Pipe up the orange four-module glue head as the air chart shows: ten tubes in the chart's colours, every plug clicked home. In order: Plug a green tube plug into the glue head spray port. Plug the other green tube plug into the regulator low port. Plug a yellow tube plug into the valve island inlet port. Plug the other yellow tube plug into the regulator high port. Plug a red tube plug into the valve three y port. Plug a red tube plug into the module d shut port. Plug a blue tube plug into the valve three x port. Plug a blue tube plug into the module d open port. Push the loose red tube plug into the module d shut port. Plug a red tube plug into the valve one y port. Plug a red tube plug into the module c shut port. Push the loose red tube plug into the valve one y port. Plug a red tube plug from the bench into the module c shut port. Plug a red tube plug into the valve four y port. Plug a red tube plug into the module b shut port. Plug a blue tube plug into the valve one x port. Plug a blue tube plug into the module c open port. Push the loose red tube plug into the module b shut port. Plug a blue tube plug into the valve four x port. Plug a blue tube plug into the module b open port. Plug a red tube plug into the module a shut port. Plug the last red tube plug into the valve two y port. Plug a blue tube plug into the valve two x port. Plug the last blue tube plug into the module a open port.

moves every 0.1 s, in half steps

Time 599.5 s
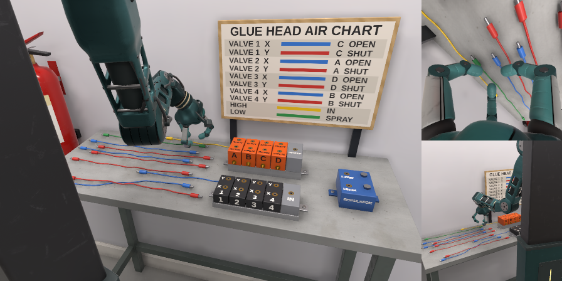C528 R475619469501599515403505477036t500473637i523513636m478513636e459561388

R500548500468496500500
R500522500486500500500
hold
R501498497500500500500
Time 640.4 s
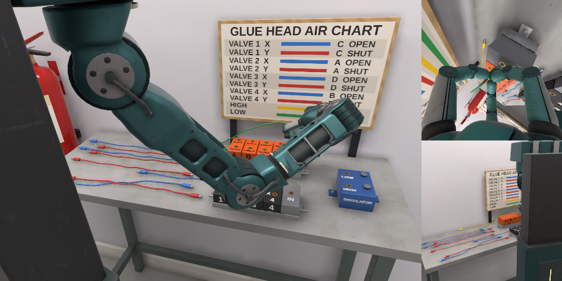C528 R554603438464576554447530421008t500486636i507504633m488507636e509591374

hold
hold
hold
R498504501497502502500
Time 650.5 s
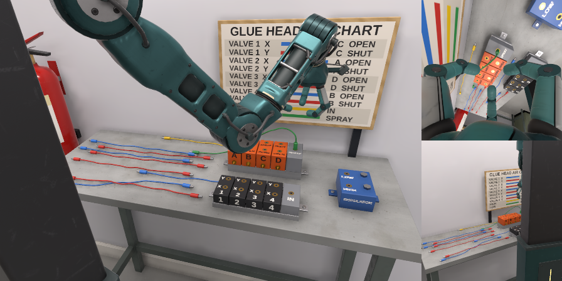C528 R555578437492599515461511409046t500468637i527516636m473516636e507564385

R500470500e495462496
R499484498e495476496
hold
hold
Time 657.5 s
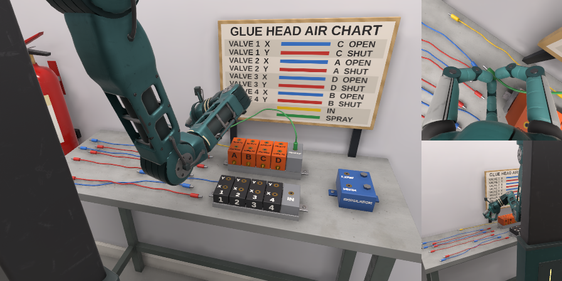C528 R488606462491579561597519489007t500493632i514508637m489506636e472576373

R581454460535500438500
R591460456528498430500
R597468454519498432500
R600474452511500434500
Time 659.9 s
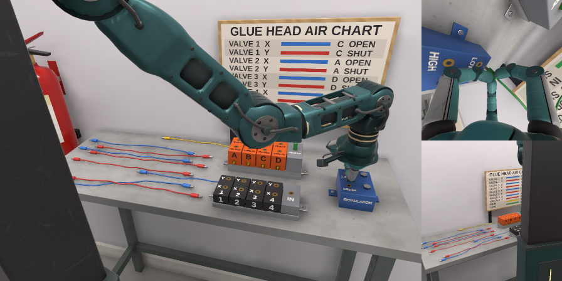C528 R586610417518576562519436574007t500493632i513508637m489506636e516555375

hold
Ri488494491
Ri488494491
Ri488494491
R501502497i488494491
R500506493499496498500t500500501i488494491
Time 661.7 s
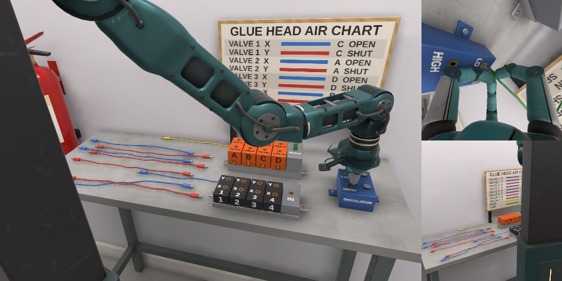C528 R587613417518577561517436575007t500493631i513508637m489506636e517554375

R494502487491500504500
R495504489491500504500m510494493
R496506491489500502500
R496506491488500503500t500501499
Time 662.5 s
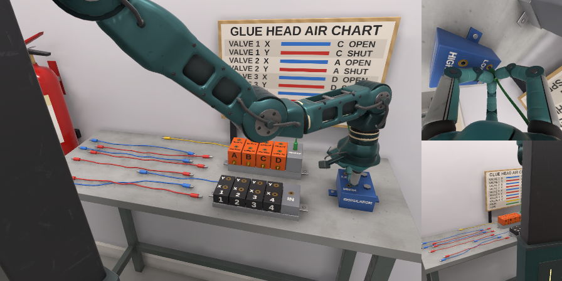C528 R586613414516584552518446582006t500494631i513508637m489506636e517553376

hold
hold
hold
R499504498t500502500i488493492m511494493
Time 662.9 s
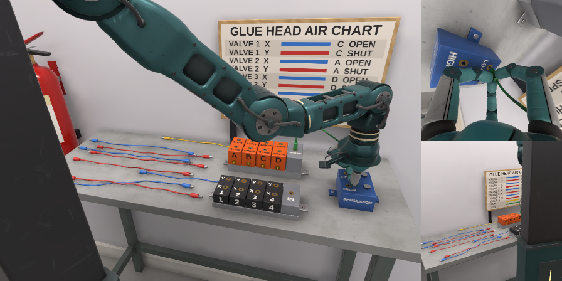C528 R586613413515584552519446582006t500493632i513508637m489506636e518552377

R499504498498498501500t500503499i486492491m512493491
R498504501490492500500t500506496i482490486m516491487
R499506503479486497500t500506496i481489486m517490486
R499506503474488501500i481489485m518490486
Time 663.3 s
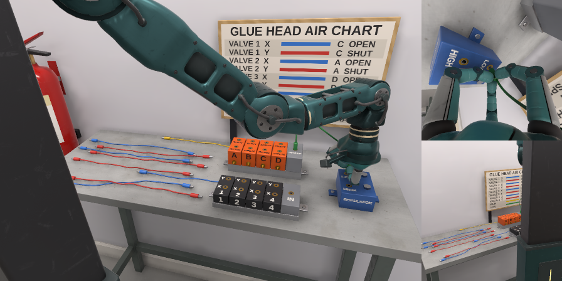C528 R586613414514587547514451586006t500494632i513508637m489506636e518551379

R499504503475494505500t500506496
R499506498476498507500t500502498i485491488m513492489
R498506497476498507500t500494502i494497495m504498496
R499504498477492501500t500488504i502501498m496502499
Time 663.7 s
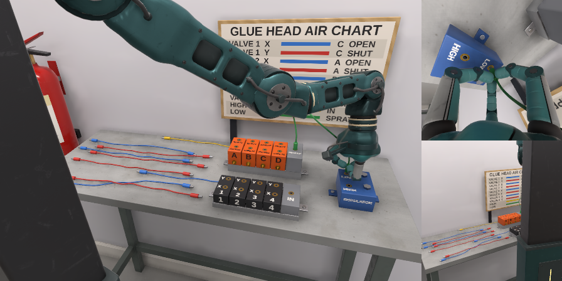C528 R586613414509594533512466593006t500494632i513508637m489506637e523543385

R498502501478482496500t500487505i503502499m494503500
R499500503480476492500m494503501
R499496506482476491500i503502501
R499496506481476489500t500499500i501501500m499501500
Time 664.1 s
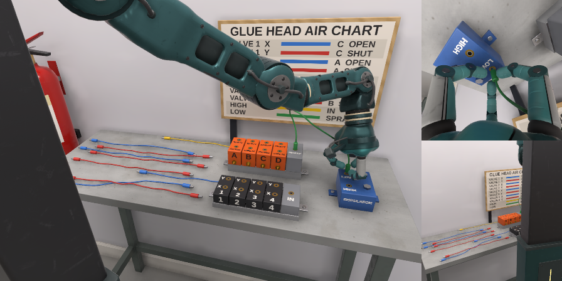C528 R586613414510597520497480598021t500482637i516509636m483510637e522542389

R499496506481474489500
R499496506482474491500
R501496504484476491500
R501498504488484493500
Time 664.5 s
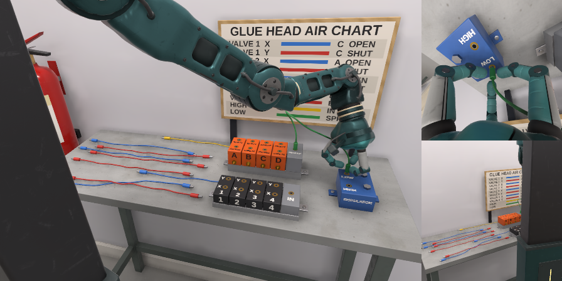C528 R586613415514599510478493597021t500481636i517510636m483510636e518544392

hold
hold
Rt500502500i498499500m502499500
Rt500505500i496498500m504498500
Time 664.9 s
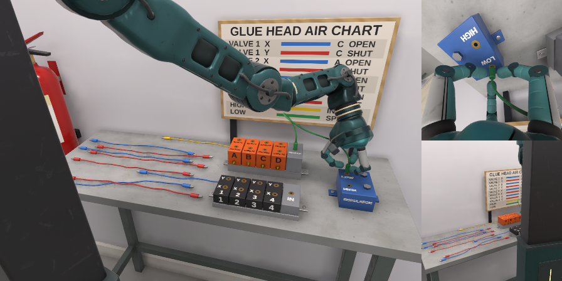C528 R586613415515599508475496597021t500482636i516510636m483510636e517545393

hold
Rt500504500i496498500m504498500
Rt500504500i496498500m504497500
Rt500504500i496498500m504498500
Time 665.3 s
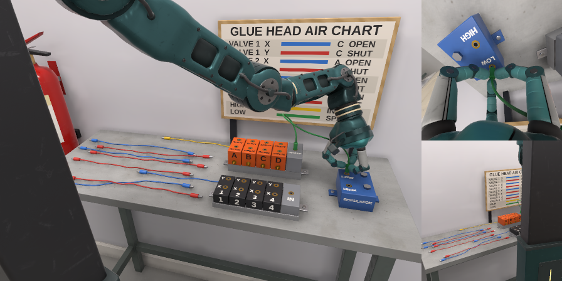C528 R586613415515599508475496597011t500487636i512507636m488507637e517545393

Rt500504500i500500501m501500500
Rt500504497i494497496m506496496
Rt500508493i487493490m513493490
R500500500t500512490i482490485m518489485
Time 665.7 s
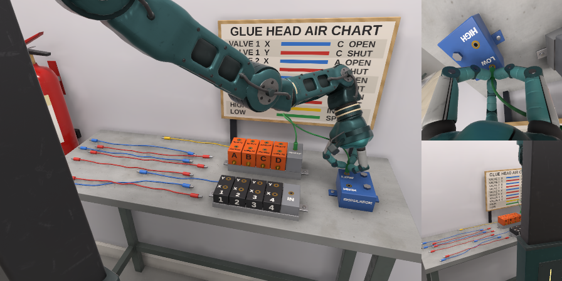C528 R585613415515599508476496597008t500489636i511507636m489506636e517545393

hold
R502502499
R503508501
R503512501
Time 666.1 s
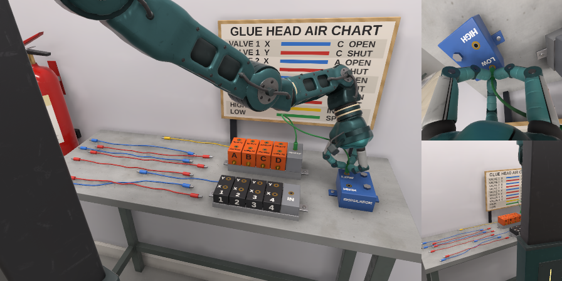C528 R585613415515599508476496597007t500489636i511507636m490506636e518544393

R501516502
R501518502
R503522501
R503524501
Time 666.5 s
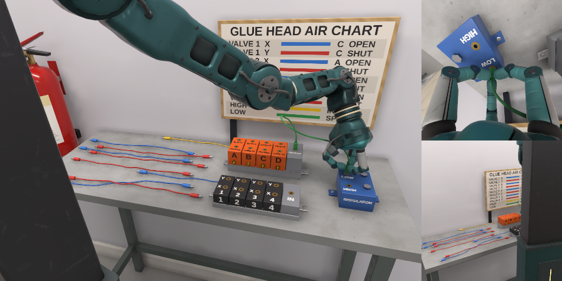C528 R585614414515599508476496597007t500489636i511507636m490506636e518544393

R501526502
R502524503
R501526502
R501526502
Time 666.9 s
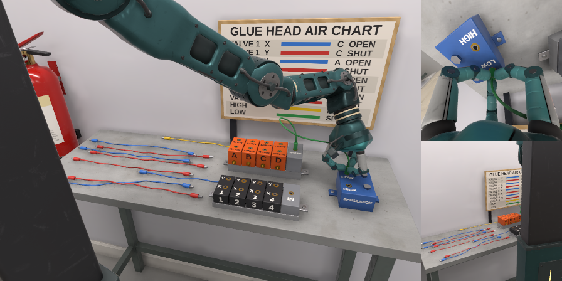C528 R586615414516598508476496597007t500489635i512507635m490506635e519542394

hold
hold
R501512502
R500502500t500514490i480489485m519489484
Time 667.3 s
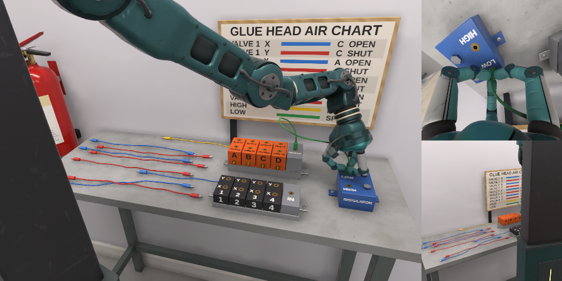C528 R586615414515599508476496597007t500489635i512507635m490506636e519543394

R500500500t500509494i486492490m513493490
Rt500498499i498499497m501499497
Rt500490502i506503501m493504501
Rt500489502i508504501m491505501
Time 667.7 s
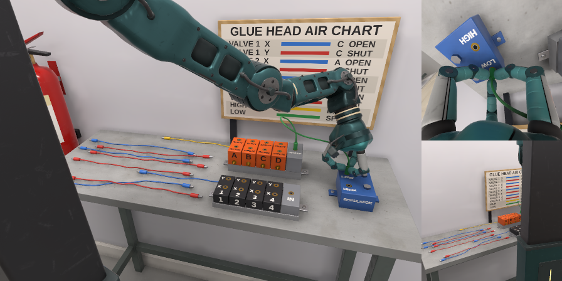C528 R586615414515599508476496597014t500484636i513508635m487507635e518544393

Rt500490501i508505501m491505501
Rt500497500i504503501m495503501
Rm499501500
R500498500t500499500i501501500m499501500
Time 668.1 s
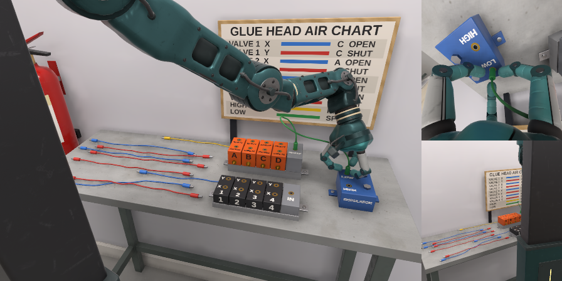C528 R586615414515599508476496597027t500478637i519511637m481511636e518544393

R500490500t500493500i506504500m494503500
R500478500t500488502i511506503m489506503
R500464500t500486508i515508511m486508511
R500450500t500487511i512507511m489507511
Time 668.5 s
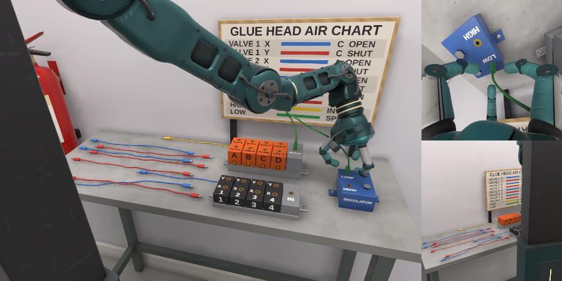C528 R586609414515599508476496597054t500465642i531518643m469518643e517545392

R500438500m493504508
R500430500
R500428500t500497502
R501428502t500499501i500500501
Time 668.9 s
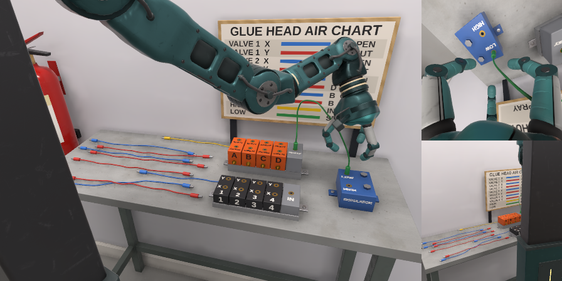C528 R586595414515599508476496597066t500459649i536521648m465520648e517546392

R501428502
R502432496
R506450474
R513472448
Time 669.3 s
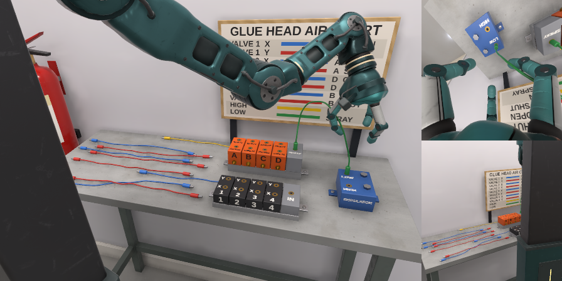C528 R587583411515599508475496597066t500458649i536521649m465520648e519543392

R518488423
R522496411
R523504409
R518508420501500497500
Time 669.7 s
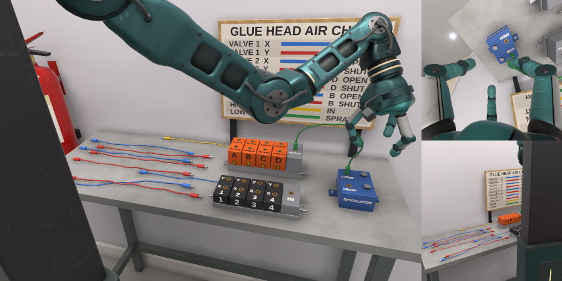C528 R591582394515599508476496597066t500458649i537521649m465520648e521547383

R496506462502492492500
R467500508503482486500
R434494545503472483500i497498498
R410496563503466483500
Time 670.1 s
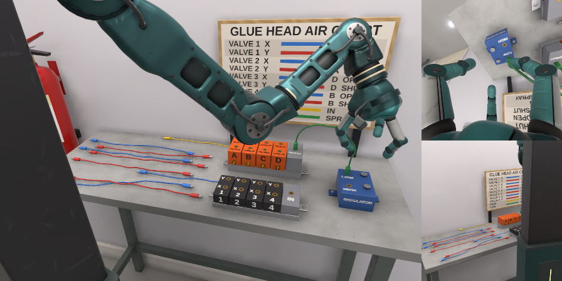C528 R583582397523596513462497592066t500458649i536521648m465520648e512556380

R401500572502464484500
R409502569502468489500
R441502545501480494500i500500501
Ri501500501
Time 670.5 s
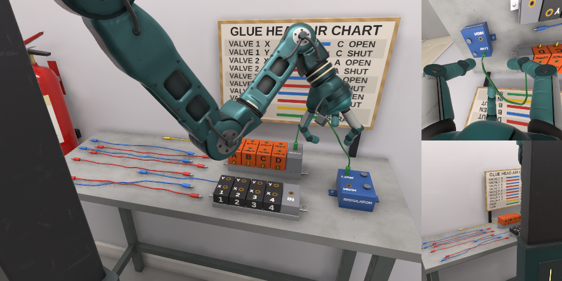C528 R567582408528594518445500584065t500458649i535520648m465520648e497565382

hold
hold
hold
hold
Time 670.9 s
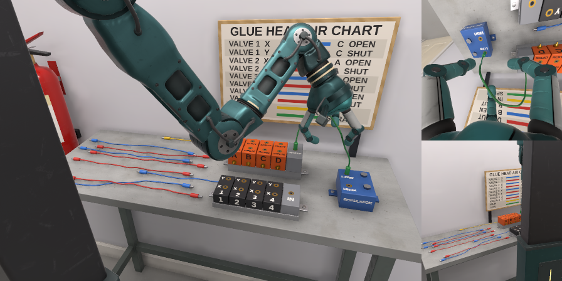C528 R568583408527594519445499584066t500458649i536521649m465520648e497565382

R498500501
R478502517502494499500
R443504544502482496500
R411504565501474494500
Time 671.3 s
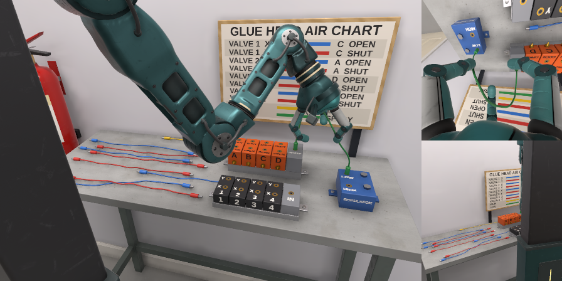C528 R560583414527594522439500579066t500458649i536521649m465520648e493567382

R400504570501470494500
R398506571501470494500
R401508572501472497500
R403508571501472497500
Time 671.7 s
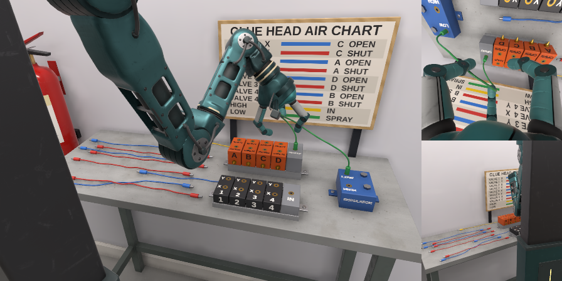C528 R539584429526593527424502565066t500458649i536521649m465520648e481571383

R404510569501472497500
R403510571501472497500
R403512571502472499500
R403514571500472500500t500504495i495497493m505497493
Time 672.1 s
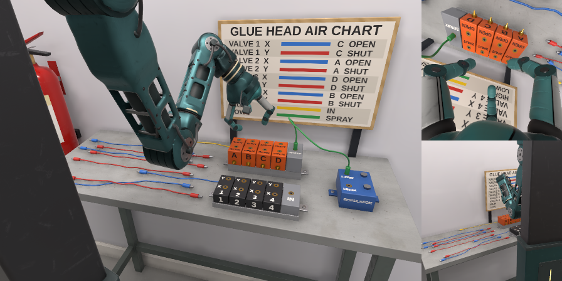C528 R519586443522592532413504548065t500458649i536520649m465520648e472573384

R402516569500472500500t500509490i491495488m510495489
R404516569499472498500t500511489i490494489m510494490
R404518569499472498500t500510492i491495494m509495494
R406520571500472500500i492495498m508496498
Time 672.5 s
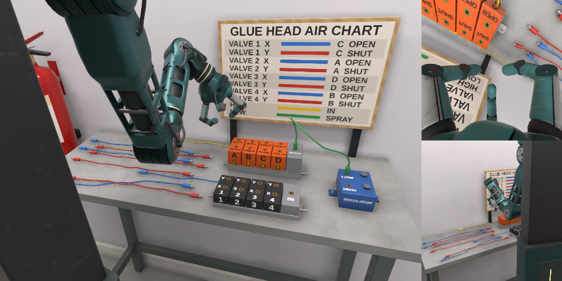C528 R499590458517592534405506530040t500471637i524514637m476514637e465572387

R406524571500472500500i490494499m510494499
R406528571499472498500t500502499i489494499m511494499
R407532570498472497500t500505500i489494500m511494500
R410536570498472497500t500508500i495497500m505497500
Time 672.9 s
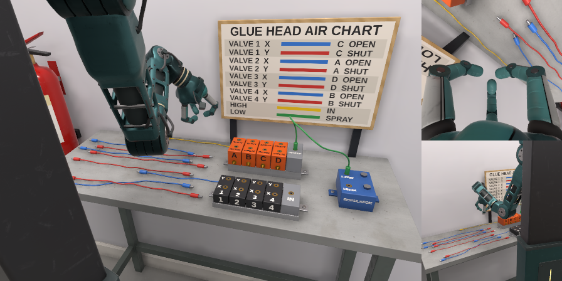C528 R479596473512593536401509511019t500475637i512507637m488507637e459570392

R413544571496472498500t500512500i496497500m504498500
R420554571496470498500t500511500
R430564571495470496500t500500499i496498498m504498498
R444574567492472496500t500504495i489494492m511494492
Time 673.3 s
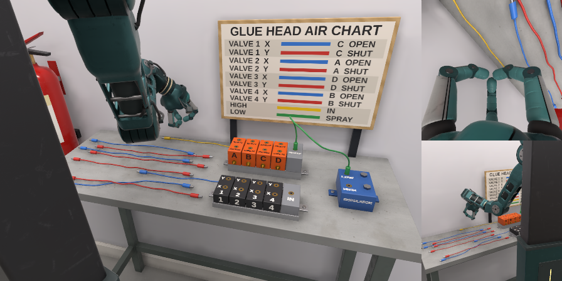C528 R463608488507594534401512489008t500484636i509505636m491505636e453566400

R462580562488476496500t500504500i499500500m501500500
R479574548487482495500t500507497i495497496m505497496
R493552529488490496500t500510495i489493490m511494490
R502528513492496498500t500500502i502501502m498501502
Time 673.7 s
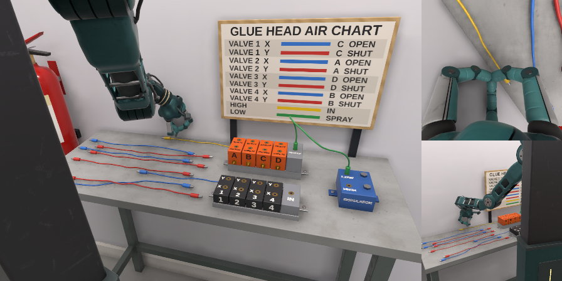C528 R458622495508597525403513478000t500490634i506504634m494504634e449557412

Ri503502502m496502503
R504504509t500498504
R504504509m496502502
Rt500499501m497502502
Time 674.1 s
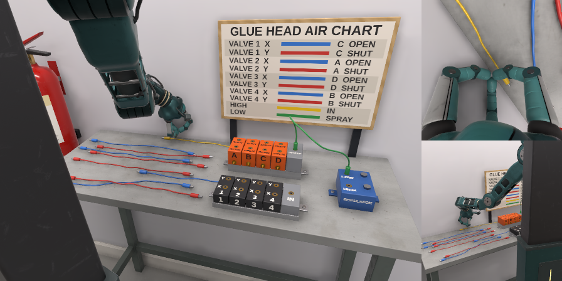C528 R458622495508596526403513478005t500489637i509505636m491505636e449556413

R498510511
R484528516497500502500
R480538516
R487534513
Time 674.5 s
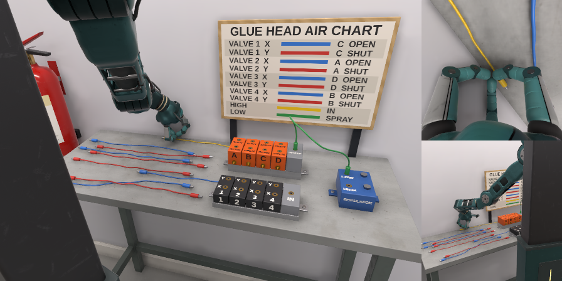C528 R455627496507596525403513478006t500489638i510506636m490506637e447553417

R498524511t500500499
R504512509
R507506500m499501500
R508506480i500500501
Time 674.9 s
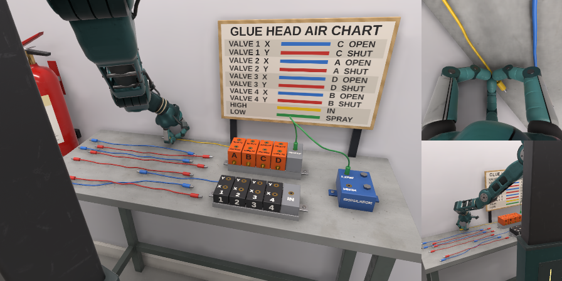C528 R454629496507596526403513477006t500489637i509505636m489506637e446551418

R508506458
R508504441t500501500
R507502447t500497500i506503502m497502499
R505502468t500496500i506504502
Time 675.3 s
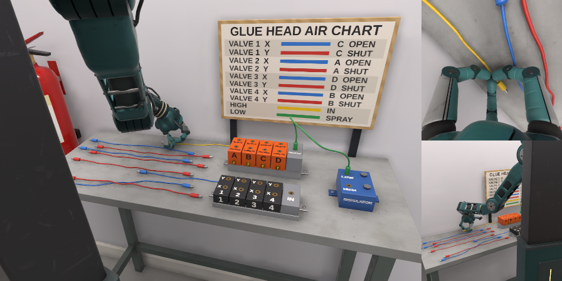C528 R455629486506597525403512477008t500488637i509505636m488507637e449562406

R503504491i507504502
Rm499500500
R503500501t500496500i509505501m497502500
R503488498t500495500i510506501m496502500
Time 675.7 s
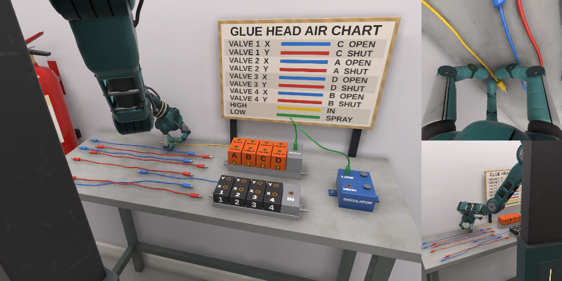C528 R455629486506597524403512477017t500483636i515509636m486508636e449562405

R503470498t500495500i510506501
R503448501i503502500
R502450499i498499500
R502472499
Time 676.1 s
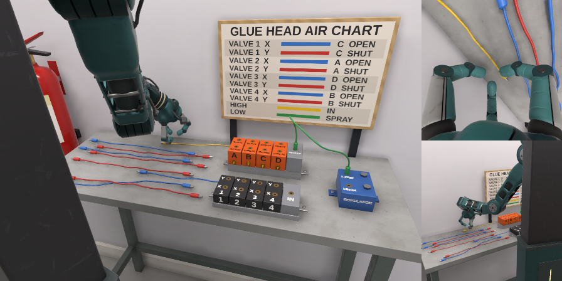C528 R456620486507597524403512477026t500480636i520512637m483510636e449564404

Ri497498500
hold
hold
R498486497496484498500
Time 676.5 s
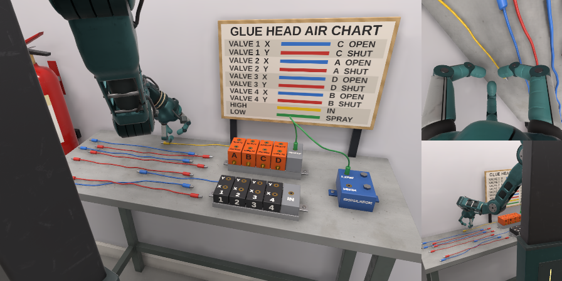C528 R456620486507597524404512477024t500479636i518510637m483510636e449564404

R494474494493466497500
R488472496489446495500
R482480498486430493500
R475492502484422491500
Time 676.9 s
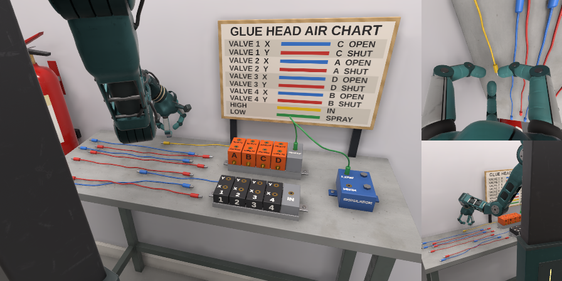C528 R452615485502599517422512438024t500479636i518510637m483510636e451566400

R475506505486422493500
R476520507486422493500
R480530509487424492500
R487532509491440494500
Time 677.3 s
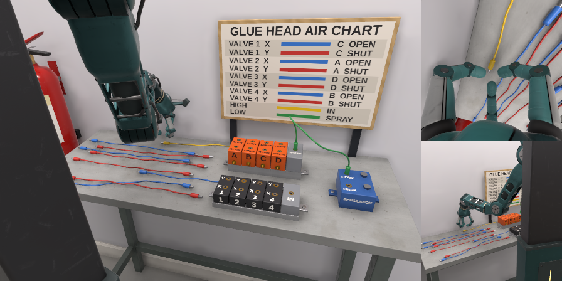C528 R447620487501600507467507406024t500479636i518510637m483510636e452566400

R496530508493460497500
R502518506496480498500
hold
hold
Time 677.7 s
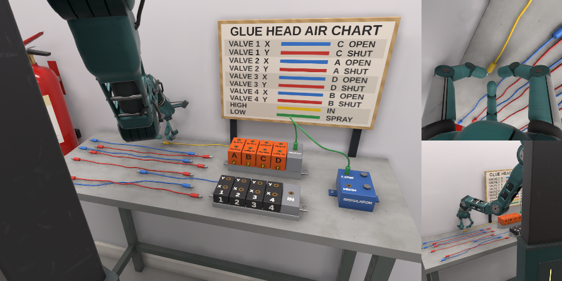C528 R447623487502600506479506402023t500481636i518510637m483510636e453565401

hold
R503520505498496501500
R506536506497490502500t500498501
R508540504
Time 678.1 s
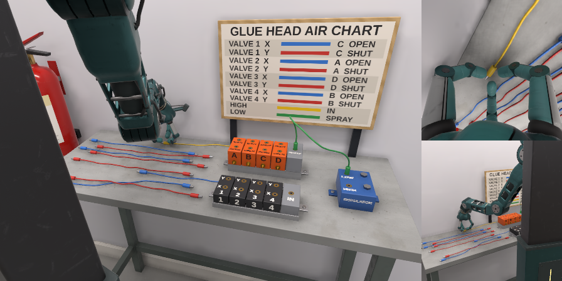C528 R448627487501600506484506401023t500481636i518510637m483510636e453566401

R505530504t500497501
R503520505497500499500
R503512505
hold
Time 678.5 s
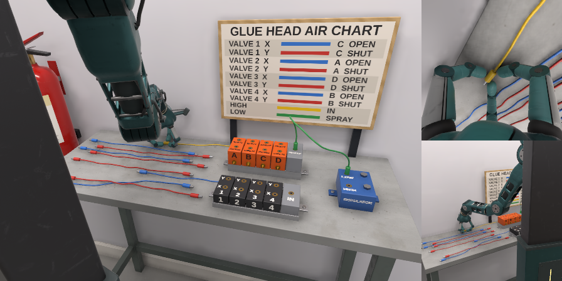C528 R448630487501600506485506401024t500480637i518510637m483510636e453566401

Rt500504500i495497500m504498500
Rt500505500
Rt500505500
Rt500499500m504498500
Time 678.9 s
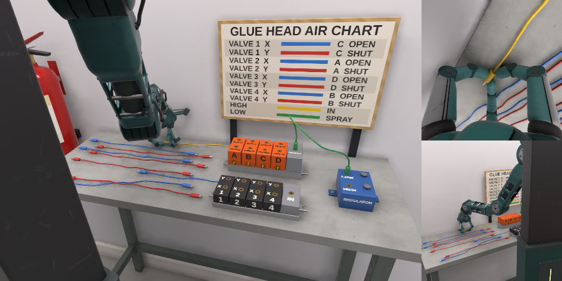C528 R448630487501600506485506401016t500484637i515508637m485508637e454565402

R501502502t500502498i496497497m504498497
Rt500505495i491495493m508495494
Rt500509494i488493491m510494492
Rt500509494i488493492m510494493
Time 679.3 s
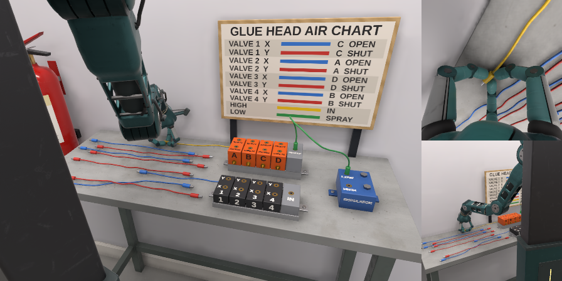C528 R448630487501600505485505401012t500484636i512507635m489506635e454565402

hold
hold
R502494503t500509494m509495493
R499486503
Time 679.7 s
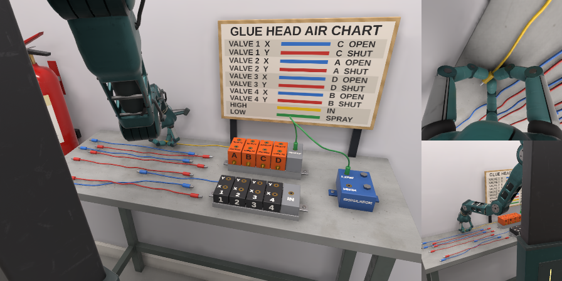C528 R448630487501600505484505401011t500484636i512507635m489506635e454565402

R479476505497498499500
R452468508497494499500
R421462515498490501500
R397464516498488501500t500507497i493496495m505497496
